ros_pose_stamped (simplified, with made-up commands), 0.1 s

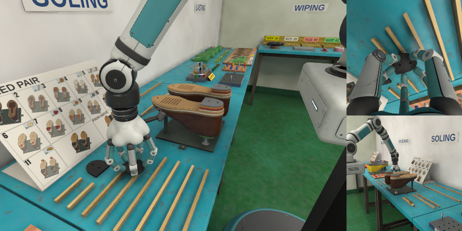R 560 256 844, 0 -1 -100, -6 100 0, 44, tips 0 -28 145, 31 -11 146, 18 26 146, -18 25 145, -30 -11 147. Base. Camera 293 574 1209, 36 -80 -48, -92 -40 -1
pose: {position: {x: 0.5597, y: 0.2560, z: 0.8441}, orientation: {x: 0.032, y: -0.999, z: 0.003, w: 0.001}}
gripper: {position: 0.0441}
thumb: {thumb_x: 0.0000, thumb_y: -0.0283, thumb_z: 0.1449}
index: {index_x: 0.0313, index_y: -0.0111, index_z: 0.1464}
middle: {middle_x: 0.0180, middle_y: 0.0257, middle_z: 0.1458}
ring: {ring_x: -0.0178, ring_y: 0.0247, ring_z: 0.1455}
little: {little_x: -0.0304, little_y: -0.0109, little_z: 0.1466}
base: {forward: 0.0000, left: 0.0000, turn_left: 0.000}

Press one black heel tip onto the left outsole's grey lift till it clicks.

pose: {position: {x: 0.5596, y: 0.2560, z: 0.8441}, orientation: {x: 0.032, y: -0.999, z: 0.003, w: 0.002}}
gripper: {position: 0.0293}
thumb: {thumb_x: 0.0000, thumb_y: -0.0280, thumb_z: 0.1448}
index: {index_x: 0.0258, index_y: -0.0081, index_z: 0.1443}
middle: {middle_x: 0.0166, middle_y: 0.0225, middle_z: 0.1441}
ring: {ring_x: -0.0162, ring_y: 0.0218, ring_z: 0.1444}
little: {little_x: -0.0248, little_y: -0.0080, little_z: 0.1444}
base: {forward: 0.0001, left: -0.0002, turn_left: 0.000}
